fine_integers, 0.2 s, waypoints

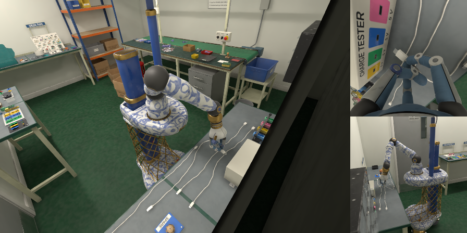R 492 51 56, 30 -5 -95, -94 16 -30, 12, tips 0 28 103, 7 -1 135, -7 -1 135. Base. Camera 724 -496 759, -56 54 -63, 73 68 -7
49211,5081,5638,-18878,22334,-3423,1224,0,2844,10263,712,-69,13542,-664,-127,13533,0,0,0

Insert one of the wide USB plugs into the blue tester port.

48742,3889,5711,-19899,21549,-3120,1470,0,2849,10235,-787,-352,12557,865,-295,12545,-14,-6,-1
